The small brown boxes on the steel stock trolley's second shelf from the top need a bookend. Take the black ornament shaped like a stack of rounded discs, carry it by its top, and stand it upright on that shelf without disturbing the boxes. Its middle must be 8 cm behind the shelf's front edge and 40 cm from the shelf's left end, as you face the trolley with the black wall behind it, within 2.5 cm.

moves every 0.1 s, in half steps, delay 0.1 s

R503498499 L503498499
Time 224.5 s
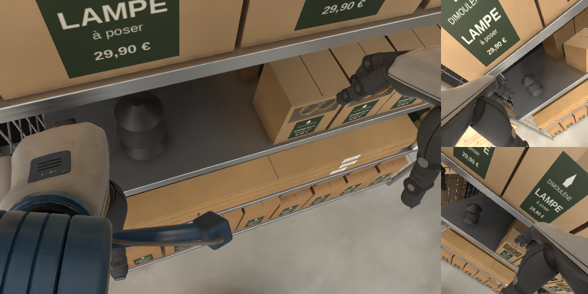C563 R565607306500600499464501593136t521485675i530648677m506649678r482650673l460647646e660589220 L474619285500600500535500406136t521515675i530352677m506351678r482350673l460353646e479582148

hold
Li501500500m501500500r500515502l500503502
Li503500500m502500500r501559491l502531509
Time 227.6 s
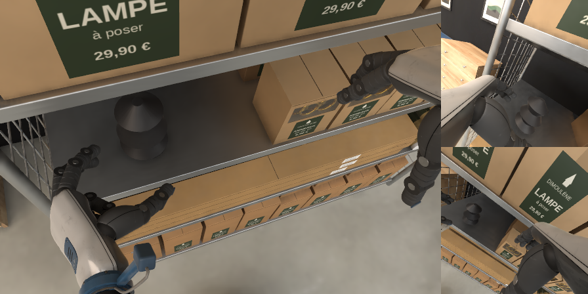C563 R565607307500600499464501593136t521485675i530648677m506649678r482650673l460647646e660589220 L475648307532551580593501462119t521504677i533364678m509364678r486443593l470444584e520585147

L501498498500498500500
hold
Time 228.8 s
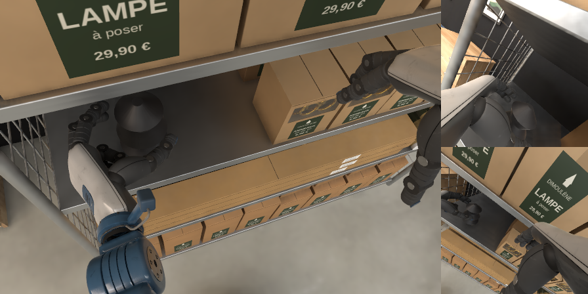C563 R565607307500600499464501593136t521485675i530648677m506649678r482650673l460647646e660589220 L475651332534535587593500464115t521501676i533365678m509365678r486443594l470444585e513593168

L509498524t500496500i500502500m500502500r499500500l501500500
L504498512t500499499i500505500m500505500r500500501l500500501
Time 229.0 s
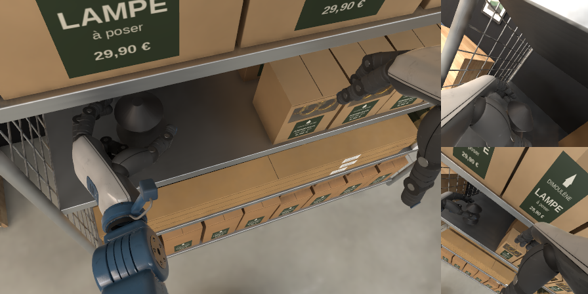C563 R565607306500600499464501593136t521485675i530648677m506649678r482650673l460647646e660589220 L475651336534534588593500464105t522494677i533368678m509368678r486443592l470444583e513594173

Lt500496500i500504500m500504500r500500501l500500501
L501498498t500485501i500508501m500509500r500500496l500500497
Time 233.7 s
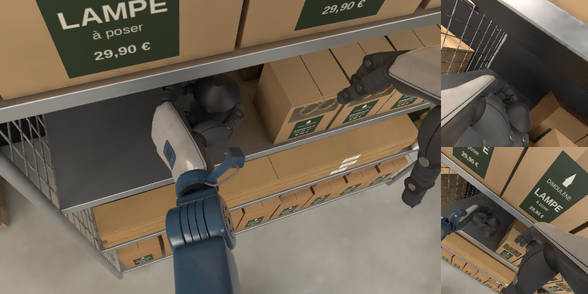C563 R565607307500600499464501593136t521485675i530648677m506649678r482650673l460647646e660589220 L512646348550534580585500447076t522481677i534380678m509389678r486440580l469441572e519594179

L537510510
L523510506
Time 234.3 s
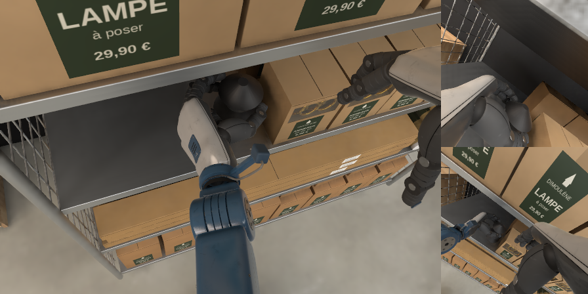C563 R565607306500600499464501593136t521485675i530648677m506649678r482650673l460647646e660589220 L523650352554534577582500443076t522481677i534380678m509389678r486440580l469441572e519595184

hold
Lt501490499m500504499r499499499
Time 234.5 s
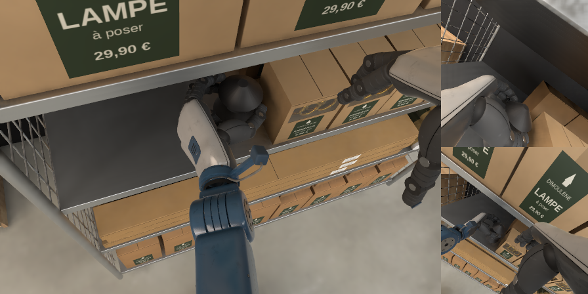C563 R565607306500600499464501593136t521485675i530648677m506649678r482650673l460647646e660589220 L522651352554534577582500442076t522481677i534380678m509389678r486440580l469441572e519595184

L499498497t500495500i500503500m500502500r500499500
Lt501500500i500499500m500500501r500501500
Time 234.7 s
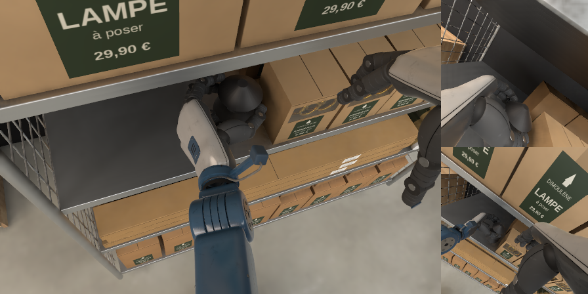C563 R565607306500600499464501593136t521485675i530648677m506649678r482650673l460647646e660589220 L522651352554534577582500442076t522481677i534380678m509389678r486439579l469441572e519595184

Lt500501500m500499500r500501500
Li500499500
Lt501500500i500499500m500499499
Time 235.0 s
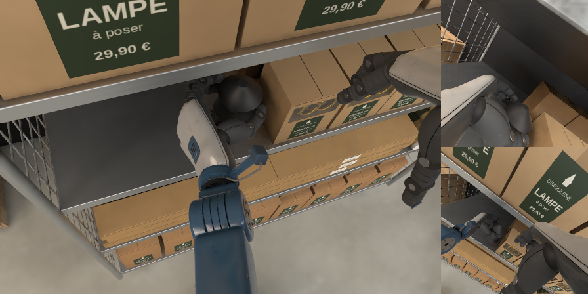C563 R565607306500600499464501593136t521485675i530648677m506649678r482650673l460647646e660589220 L522651352554534577582500442079t521483677i534378678m508388678r486440580l469441572e519595184

Lt501501500i500498500m500498500
Lt501506500i500495500m500494500r500500501l500501501
Lt501510500i500492500m500488500r500501506l501502505
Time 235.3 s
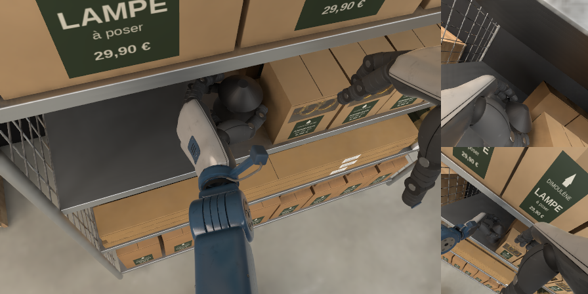C563 R565607306500600499464501593136t521485675i530648677m506649678r482650673l460647646e660589220 L522651352554534577582500442082t521484677i534377678m509386678r486440580l469441572e519595184

Lt500510500i500492500m500488500r500501505l500502504
Lt499505500i500496500r500502509l501502508
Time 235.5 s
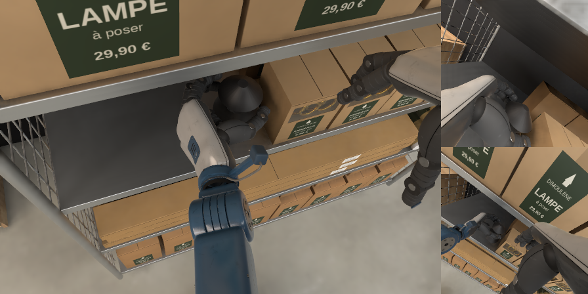C563 R565607306500600499464501593136t521485675i530648677m506649678r482650673l460647646e660589220 L522651352554534577582500442096t522491677i534371678m509378678r486441584l469443576e519595184

Li500499500
Lt500501500m500498500r500501506l501501505
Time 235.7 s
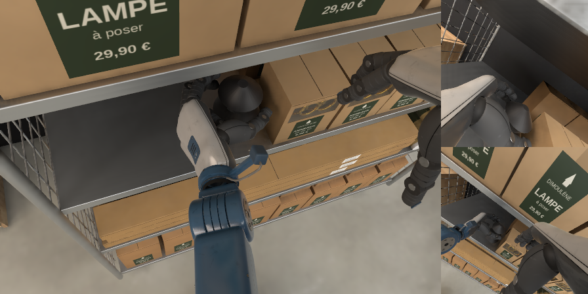C563 R565607306500600499464501593136t521485675i530648677m506649678r482650673l460647646e660589220 L522651352554534577582500442103t521495677i534369678m509373678r486443589l469444580e519595184

L495498490t500502500m500498500
L488498479i500501500r500500502l500500502
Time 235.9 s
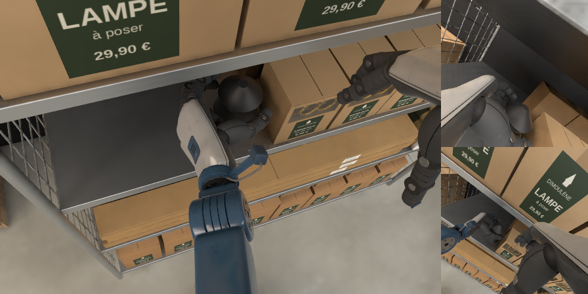C563 R565607306500600499464501593136t521485675i530648677m506649678r482650673l460647646e660589220 L522651351554534577582500442104t521495677i534369678m509372678r486443592l470445583e519595184

L475498460t500504500i500498500m500496500
L460496442t500501500i500501500m500498500
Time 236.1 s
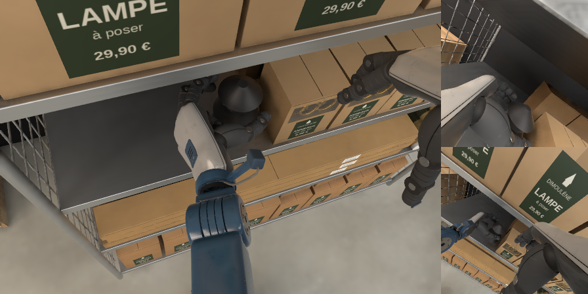C563 R565607307500600499464501593136t521485675i530648677m506649678r482650673l460647646e660589220 L521651349554534577582500443105t521496677i534369678m509371678r486443593l470445584e518595182

L451492427497500501500t500504500i500498500m500496500
L451488418495502503500t500501500i499500500m500499500
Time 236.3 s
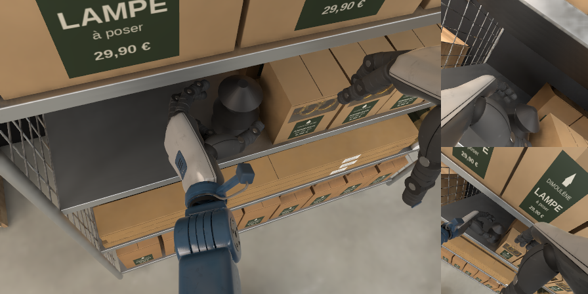C563 R565607307500600499464501593136t521485675i530648677m506649678r482650673l460647646e660589220 L516651342554535577582500443108t521498677i534369678m509369678r486443593l469444584e514594176

L461482413494502504500t500504500i500496500m500496500
L471478410492500504500t500502500i500498500m500499500r500500501
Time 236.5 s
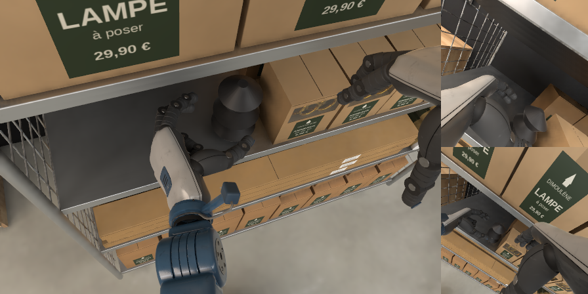C563 R565607306500600499464501593136t521485675i530648677m506649678r482650673l460647646e660589220 L511649333553538576582500442111t521500677i533368678m509368678r486443593l469444584e511593168

L486476411492500506500t500504500i500496500m500496500
L502474412492500506500t500505500i500495500m500494500
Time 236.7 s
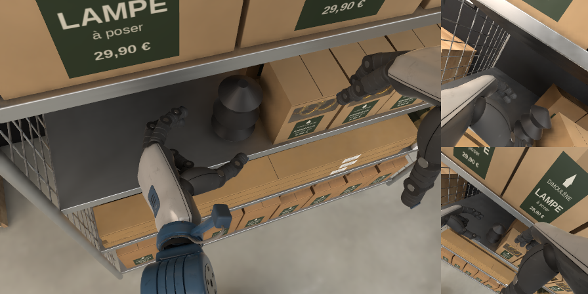C563 R565607306500600499464501593136t521485675i530648677m506649678r482650673l460647646e660589220 L508647323553541574582499443115t521502677i534365678m509366678r486443594l469444584e510590159

L513476424494500504500m500495500
L516482444497500503500
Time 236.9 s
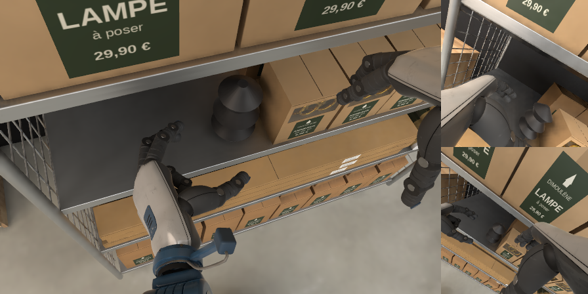C563 R565607306500600499464501593136t521485675i530648677m506649678r482650673l460647646e660589220 L508645314551545573582499443123t521506677i534361678m509361678r486443594l469444584e513586150

L510490470499500502500
L504496489
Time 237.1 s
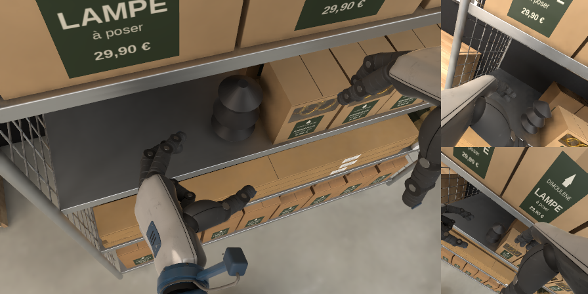C563 R565607306500600499464501593136t521485675i530648677m506649678r482650673l460647646e660589220 L510643309551547572582500443125t521507677i534360678m509361678r486443594l469444584e517583144

L501500498500502500500
hold
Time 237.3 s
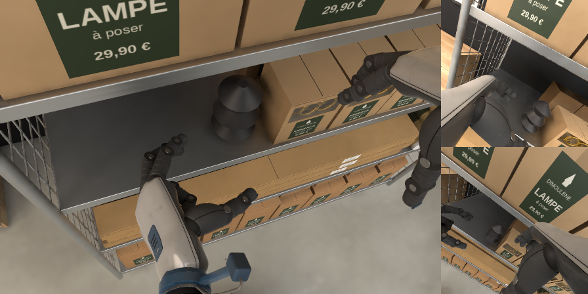C563 R565607306500600499464501593136t521485675i530648677m506649678r482650673l460647646e660589220 L510643308551547572582500443125t521507677i534360678m509361678r486443594l469444584e517583143

L501498498
hold
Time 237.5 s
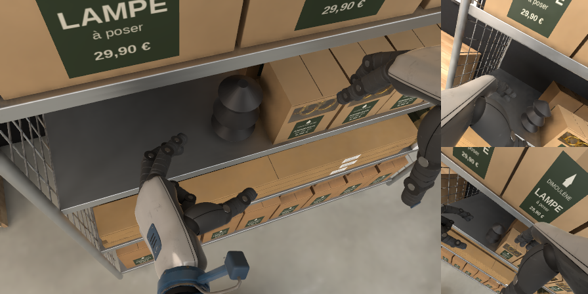C563 R565607307500600499464501593136t521485675i530648677m506649678r482650673l460647646e660589220 L510643308551547572582500442125t521507677i534360678m509361678r486443594l469444584e516583143

hold
hold
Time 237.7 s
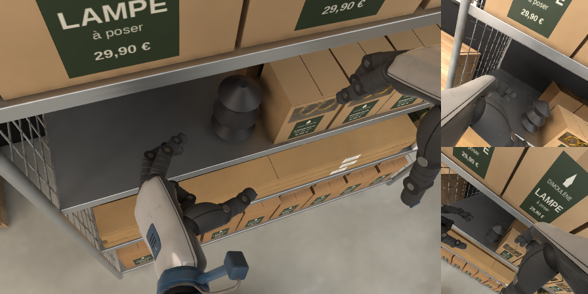C563 R565607306500600499464501593136t521485675i530648677m506649678r482650673l460647646e660589220 L510643308551547572582500442125t521507677i534360678m509361678r486443594l469444584e516583143

hold
hold
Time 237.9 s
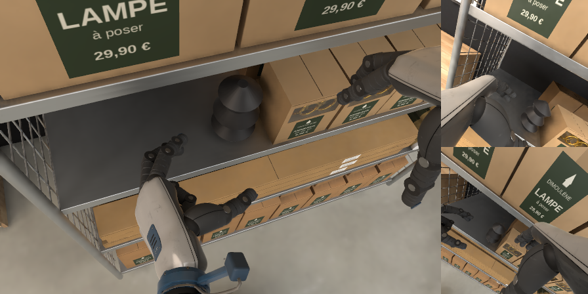C563 R565607306500600499464501593136t521485675i530648677m506649678r482650673l460647646e660589220 L510643308551547572582500442125t521507677i534360678m509361678r486443594l469444584e516582142

hold
hold
hold
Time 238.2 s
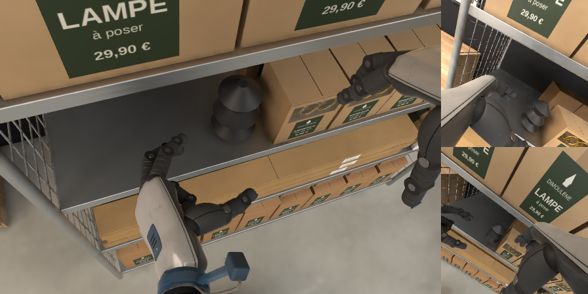C563 R565607306500600499464501593136t521485675i530648677m506649678r482650673l460647646e660589220 L510643308551547572582500442125t521507677i534360678m509361678r486443594l469444584e516583143

hold
hold
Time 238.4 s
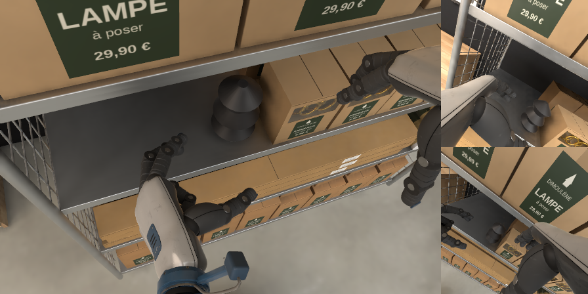C563 R565607306500600499464501593136t521485675i530648677m506649678r482650673l460647646e660589220 L510643308551547572582500442125t521507677i534360678m509361678r486443594l469444584e516583143

hold
hold
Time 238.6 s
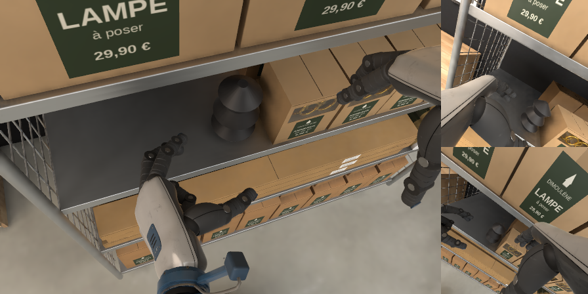C563 R565607306500600499464501593136t521485675i530648677m506649678r482650673l460647646e660589220 L510643308551547572582500442125t521507677i534360678m509361678r486443594l469444584e516583143

done
